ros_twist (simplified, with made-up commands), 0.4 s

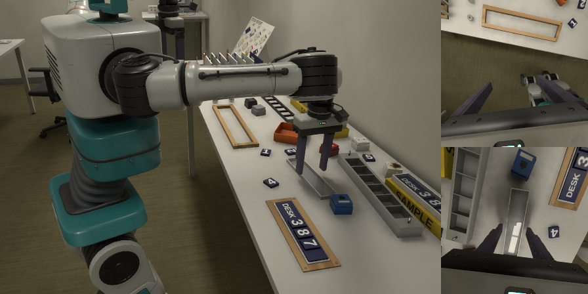R 539 -225 37, 0 0 -100, -97 26 0, 66. L 337 284 244, 0 0 -100, 0 -100 0, 128. Base. Camera -151 -855 568, 46 76 -46, 86 -51 0

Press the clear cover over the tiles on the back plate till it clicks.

right_twist: {linear: {x: 0.000, y: 0.000, z: -0.044}, angular: {x: 0.00, y: 0.00, z: 0.00}}
right_gripper: {position: 0.066}
left_twist: {linear: {x: 0.000, y: 0.000, z: 0.000}, angular: {x: 0.00, y: 0.00, z: 0.00}}
left_gripper: {position: 0.128}
cmd_vel: {linear: {x: 0.000, y: 0.000}, angular: {z: 0.000}}
